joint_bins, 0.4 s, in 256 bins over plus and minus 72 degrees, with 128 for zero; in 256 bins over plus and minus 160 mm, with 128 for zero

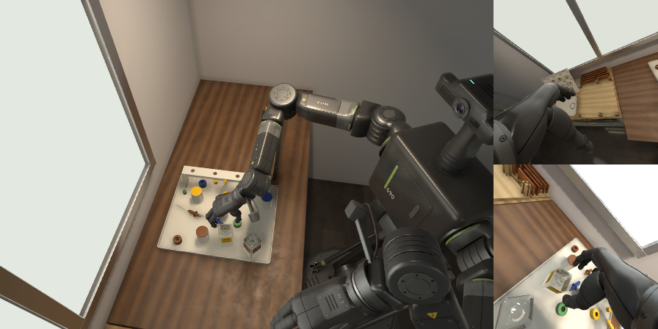R joints 86 45 -102 102 46 -65 80, 535 -202 134, -1 0 -100, 99 -16 -1, 63, tips 15 8 124, 23 86 125, 6 86 125, -10 41 66, -21 39 60. L joints 110 39 -55 87 74 -113 40, 480 236 560, 0 0 -100, -100 0 0, 96, tips 15 12 123, 21 -106 124, 4 -106 125, -13 -107 122, -28 -104 102. Torso joints 351. Base. Camera 618 339 1154, -17 -59 -79, -96 28 0

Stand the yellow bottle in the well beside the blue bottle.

127 125 128 125 127 128 128 169 128 128 128 128 128 128 128 128 128 128 128 128 128 128 128 128 128 128 128 128 128 128 255 128 128 128 128 128 128 128 128 128 128 128 128 128 128 128 128 128 128 128
